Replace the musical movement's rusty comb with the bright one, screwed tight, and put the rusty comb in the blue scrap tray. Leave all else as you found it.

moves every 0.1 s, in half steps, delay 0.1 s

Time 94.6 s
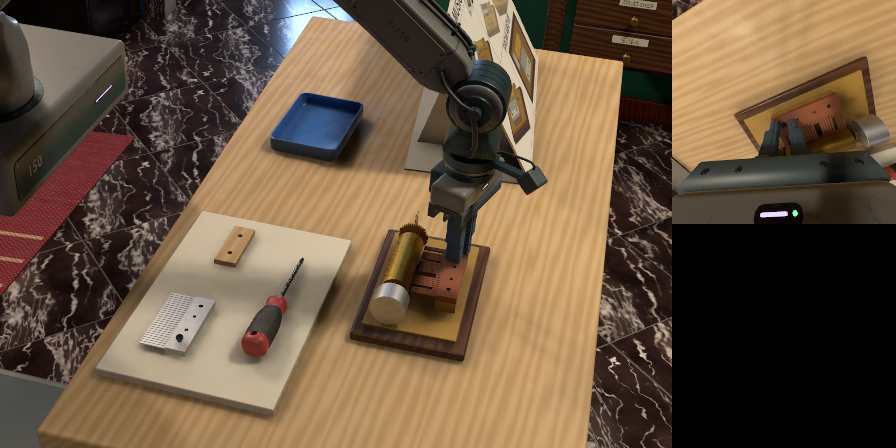C536 R549712530500600500436500423013e478605546

R499500502500620500500
R500500500500620500500
R501500498498620499500
R500500500498620499500
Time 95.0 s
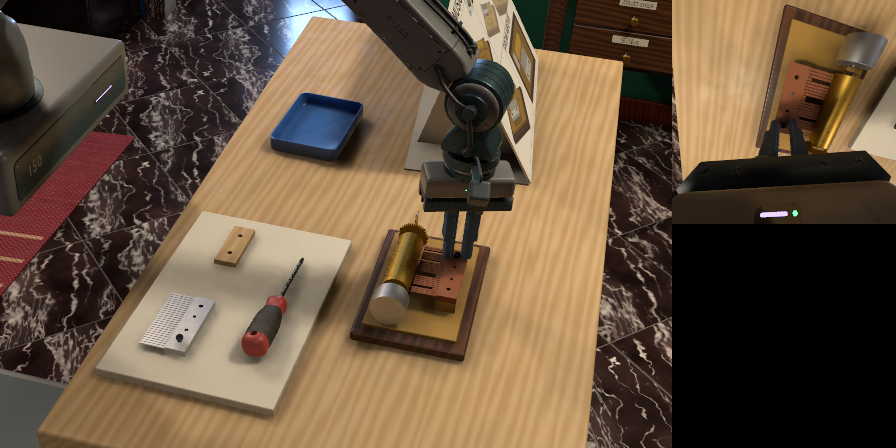C536 R549712530500600500400500501013e479607554

R500498500498620499500
R500500500498620499500
R500500500498620499500
R500500500500622500500
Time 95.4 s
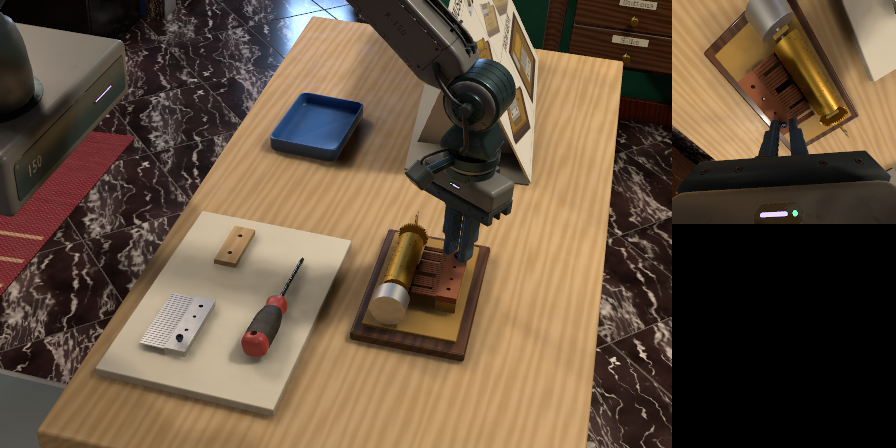C536 R549712530500600500438500579013e480609561

R500500500500620500500
R500500500498612499500
R500500500498570499500
R498500499500526500500
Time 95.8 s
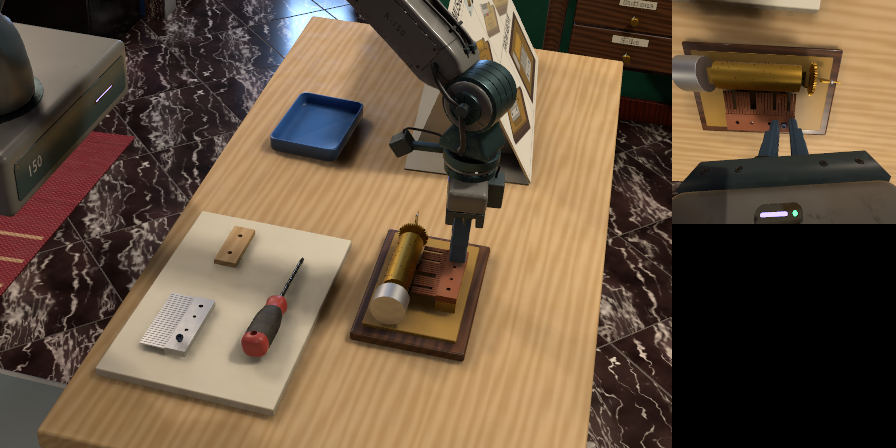C536 R549712530500600500521500598013e481612566

hold
hold
R500500500500500500494
hold
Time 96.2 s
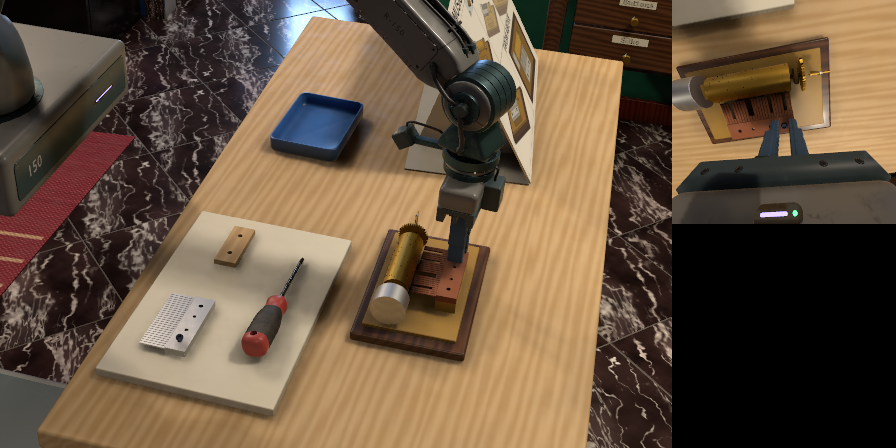C536 R549712530500600500532500595013e481612567

R500500500
R500500500500498500497
hold
hold
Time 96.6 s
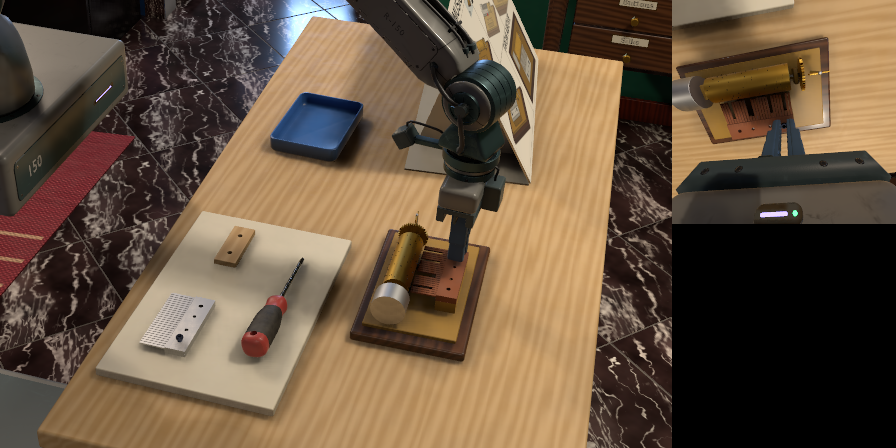C536 R549712530500600500532500595008e481612567

R500500500500492500500
R500500500500452500500
R500500500500406500500
R500500500500384500500
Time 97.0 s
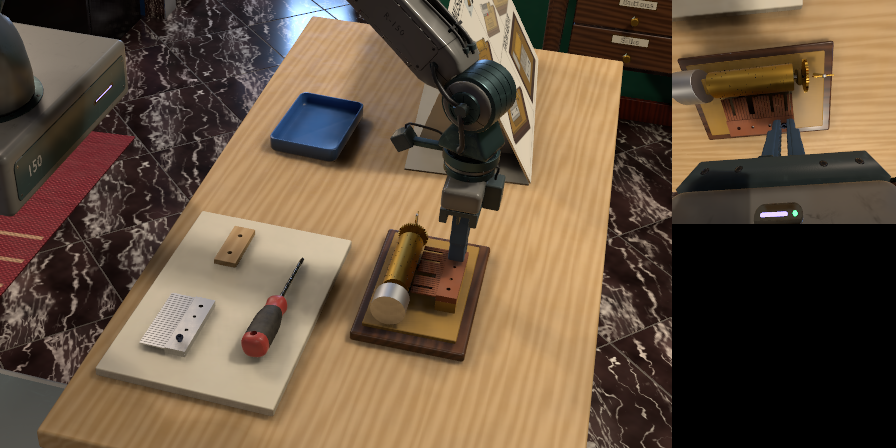C536 R549712530500600500517500598007e481611566

R500500500502380501500
R500500500502380501500
R500500500502380501500
R500500500502380501500
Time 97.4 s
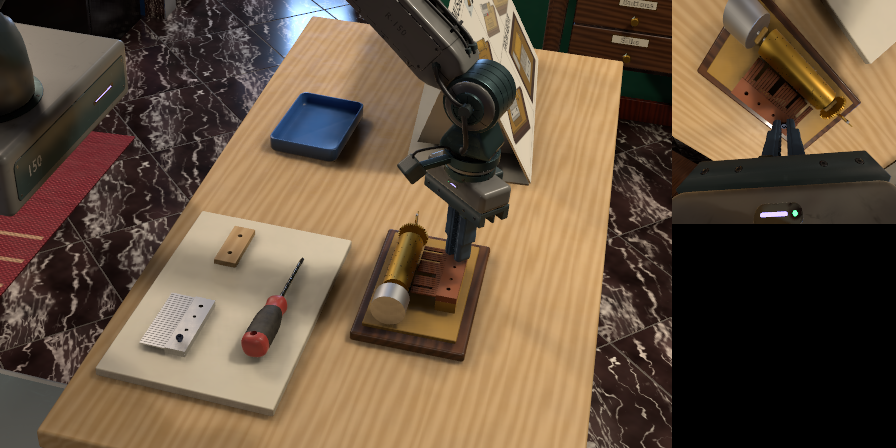C536 R549712530500600500436500577007e480609560

R500500500502380501500
R499500502502380501500
R499500502502380501500
R499500502502380501500
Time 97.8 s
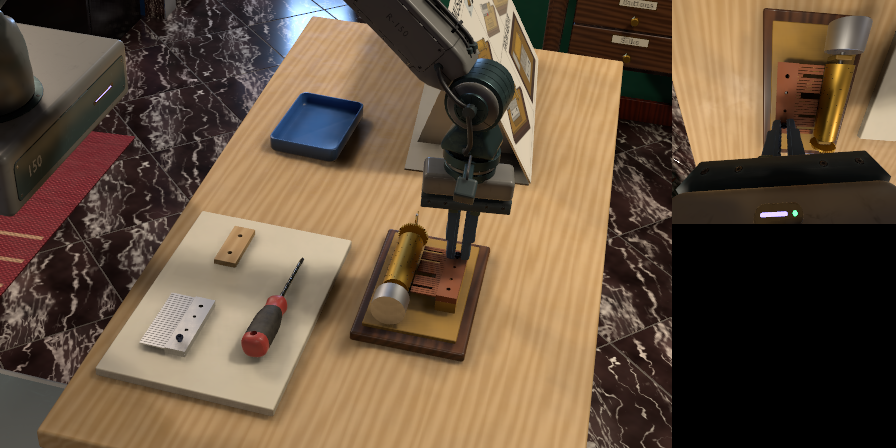C536 R549712530500600499400500498008e479606554

R499500502503378502500
R497500501503380502500
R497500501502380501500
R497500501502380501500
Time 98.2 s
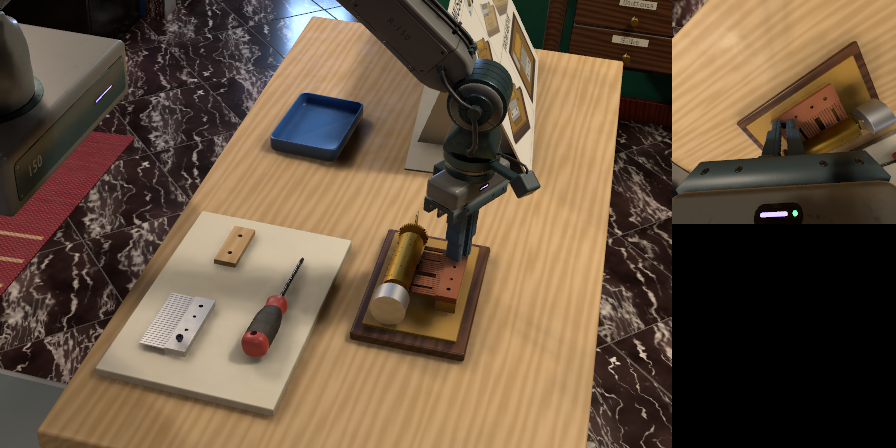C536 R549712530500600500439500421008e478605546

R497500501502380501500
R497500501502380501500
R497500501502380501500
R497500501502380501500
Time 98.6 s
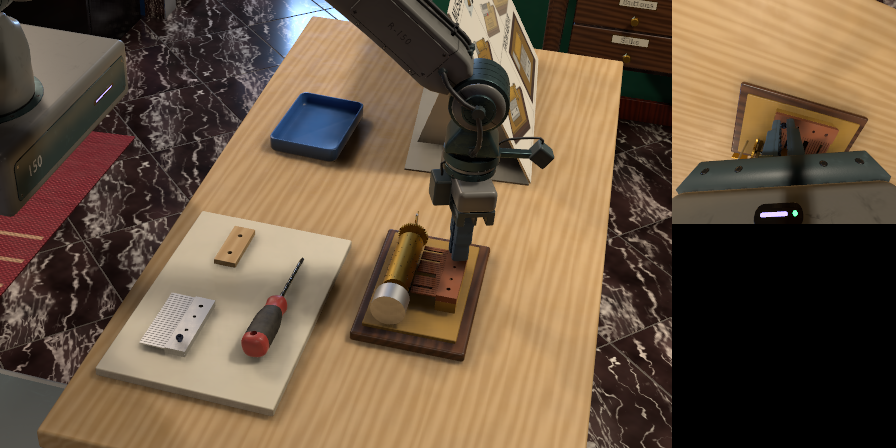C536 R549712530500600500524500403007e476605539

R498500499502380501500
R498500499502380501500
R498500499502380501500
R500500500502380501500
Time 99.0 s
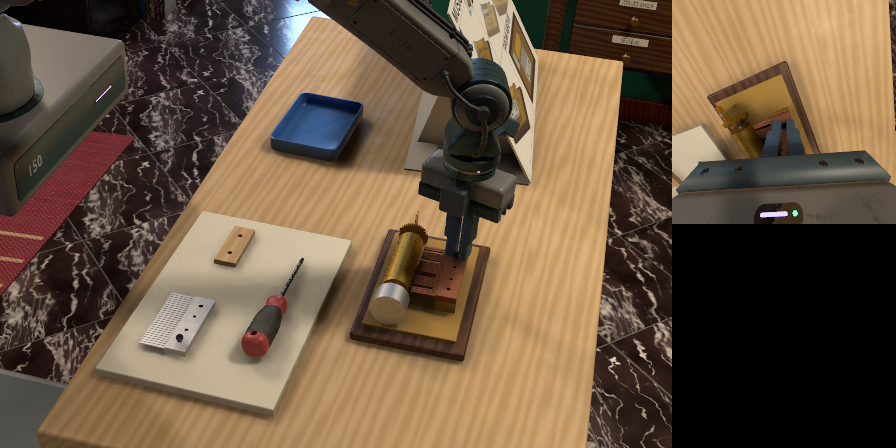C536 R549712530500600500591500458007e475607532

R500500500502380501500
R500500500500380500500
R500500500501380498500
R500500500503380499500
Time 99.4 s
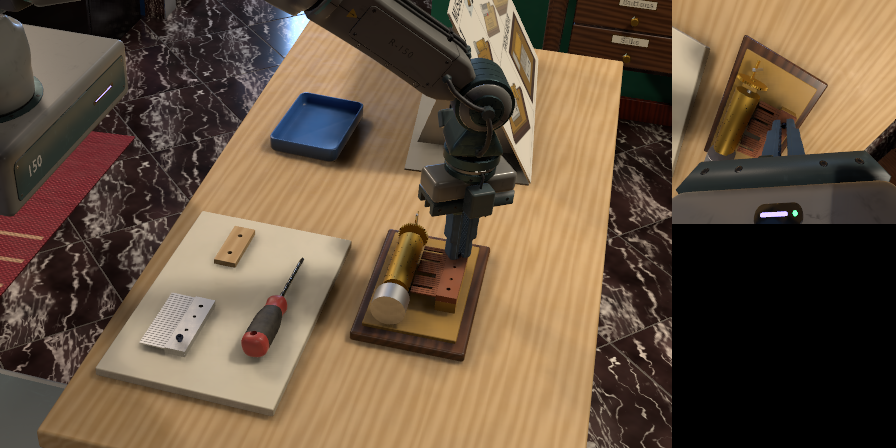C536 R549712530500600499590500544007e473609526

R500500500502380501500
R500500500502380501500
R500500500502388501500
R500500500500428500500
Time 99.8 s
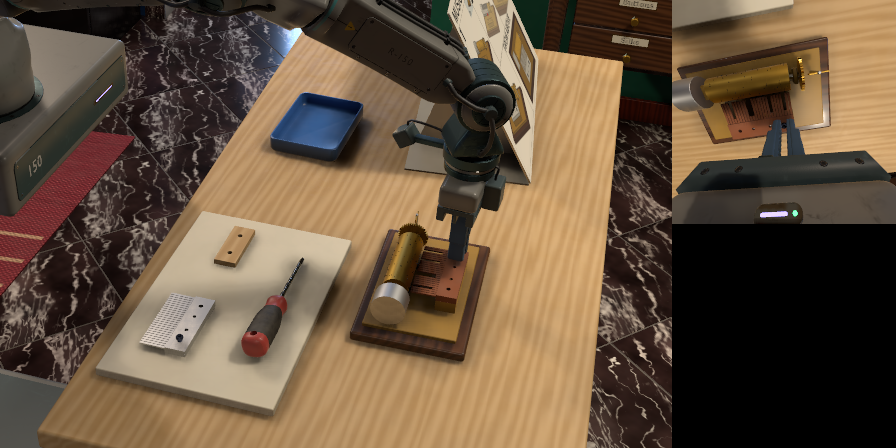C536 R549712530500600500522500598007e472613521

hold
R500500500501496498500
hold
hold
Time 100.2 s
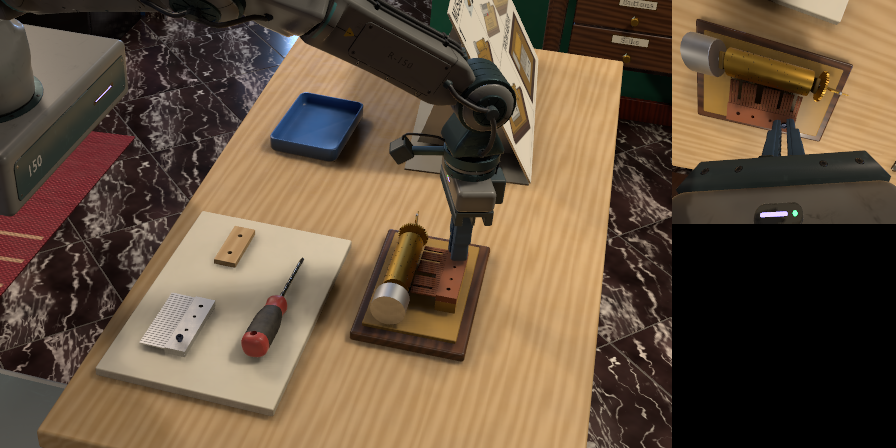C536 R549712530500600500490500600007e471614519

R500500500500550500506e503496507
R500500500500600500500
R500500500499620502500
R500500500499620502500
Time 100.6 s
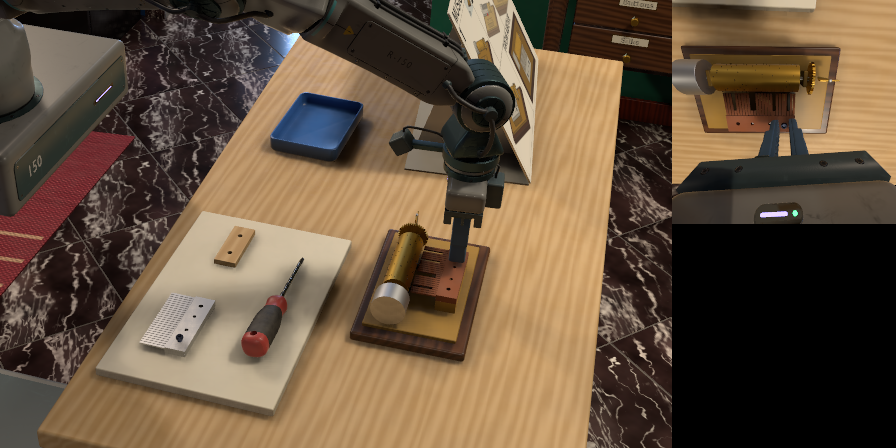C536 R549712530500600500526500597013e471613520

R500500500498620499500
R500500500498620499500
R499500502500620500500
R500500500499620502500
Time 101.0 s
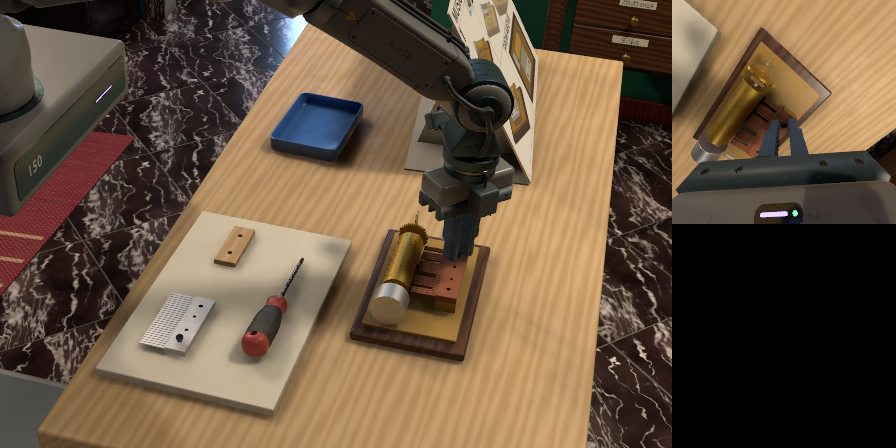C536 R549712530500600500591500541013e473609526

R499498497497620501500
R500500500498620499500
R499500502500622500500e507494523
R500500500500622500500
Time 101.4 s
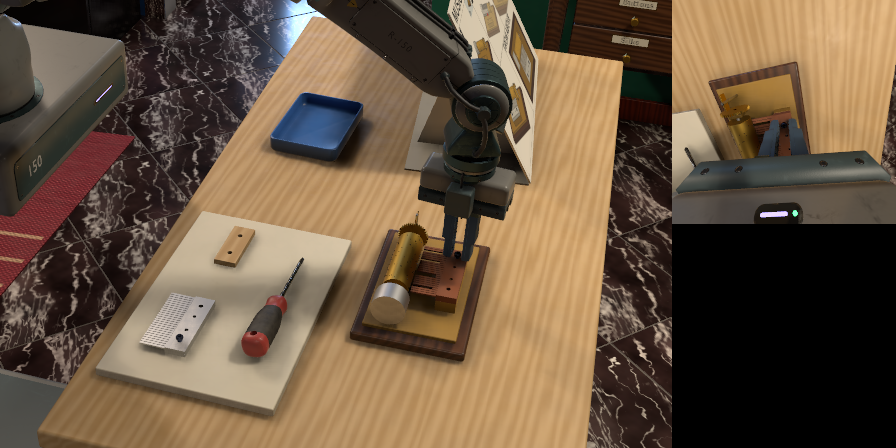C536 R549712530500600500589500455013e475607533

R501500498499620502500
R500500500499620502500
R500500500498620499500
R498500499498620499500
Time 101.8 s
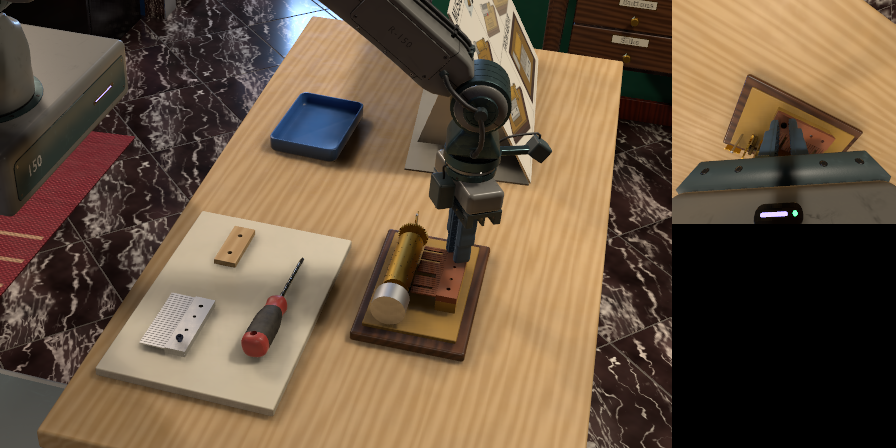C536 R549712530500600500520500402013e476606539

R497500501500620500500
R500500500500620500500
R500500500497620501500
R500500500497620501500
